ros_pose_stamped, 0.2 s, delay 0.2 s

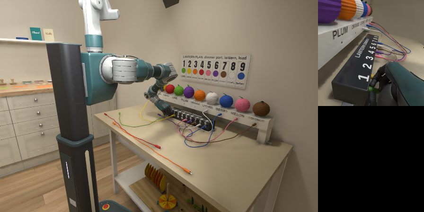R 581 -143 19, 34 -33 -88, -44 -88 16, 0, tips 13 36 105, 18 58 109, 6 45 63, -10 43 56, -22 42 51. Base. Camera -493 -642 442, 84 47 -29, 49 -87 2
pose: {position: {x: 0.5811, y: -0.1431, z: 0.0191}, orientation: {x: 0.947, y: -0.206, z: 0.210, w: 0.128}}
gripper: {position: 0.0000}
thumb: {thumb_x: 0.0132, thumb_y: 0.0362, thumb_z: 0.1053}
index: {index_x: 0.0182, index_y: 0.0577, index_z: 0.1088}
middle: {middle_x: 0.0065, middle_y: 0.0446, middle_z: 0.0630}
ring: {ring_x: -0.0103, ring_y: 0.0427, ring_z: 0.0561}
little: {little_x: -0.0216, little_y: 0.0416, little_z: 0.0509}
base: {forward: 0.0000, left: 0.0000, turn_left: 0.000}

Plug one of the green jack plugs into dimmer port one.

pose: {position: {x: 0.5772, y: -0.1426, z: 0.0189}, orientation: {x: 0.953, y: -0.181, z: 0.211, w: 0.122}}
gripper: {position: 0.0083}
thumb: {thumb_x: 0.0137, thumb_y: 0.0300, thumb_z: 0.1061}
index: {index_x: 0.0172, index_y: 0.0627, index_z: 0.1083}
middle: {middle_x: 0.0065, middle_y: 0.0444, middle_z: 0.0634}
ring: {ring_x: -0.0104, ring_y: 0.0428, ring_z: 0.0559}
little: {little_x: -0.0215, little_y: 0.0416, little_z: 0.0515}
base: {forward: 0.0004, left: -0.0001, turn_left: 0.000}
